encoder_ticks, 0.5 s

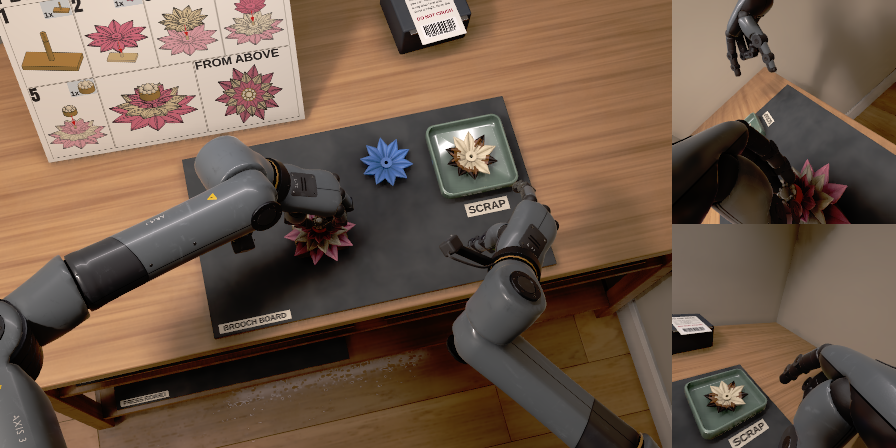R joints -6 51 -23 133 -7 -81 103, 509 -302 143, 43 11 -90, 60 -78 19, 58, tips 16 -4 124, 28 97 125, 6 44 75, -13 40 66. L joints 68 40 -75 92 98 -46 -34, 554 -48 85, 1 -4 -100, -1 100 -4, 17, tips 17 -30 123, 25 -63 125, 6 -63 124, -13 -42 57. Torso joints 687. Camera 128 -9 1280, 33 -5 -94, -12 -99 1
1985,2631,1786,3557,1968,1127,3220,58,16,-4,124,28,97,125,6,44,75,-13,40,66,2822,2504,1196,3095,3160,1525,1658,17,17,-30,123,25,-63,125,6,-63,124,-13,-42,57,687

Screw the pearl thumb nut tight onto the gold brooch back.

1985,2630,1785,3557,1967,1127,3220,58,17,-4,124,28,96,125,6,44,75,-13,40,66,2869,2247,1315,2672,3317,1055,990,2,18,-36,122,25,-58,124,6,-61,123,-13,-43,56,688
